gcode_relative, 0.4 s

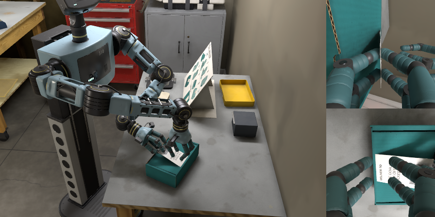R 561 -51 938, -1 0 -100, -100 -1 1, 23, tips 19 -19 131, 19 20 131, -19 20 131, -19 -21 131. L 470 -23 904, 95 1 -31, 31 0 95, 0, tips 19 5 130, 19 -6 130, -19 -4 130, -19 6 131. Base. Camera 983 -893 1826, -42 70 -58, 86 50 -1

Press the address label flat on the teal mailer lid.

T1 G91 G1 X-8.4 Y18.6 Z-33.5 A0.0 B0.0 C0.0 S8.3
T1 M100 (thumb) 0.0 6.3 0.0
T1 M100 (index) 0.0 -5.7 0.0
T1 M100 (middle) 0.0 -4.9 0.0
T1 M100 (ring) 0.0 5.3 0.0
T2 G91 G1 X-1.2 Y-0.3 Z-0.5 A0.0 B0.8 C0.0 S0.0
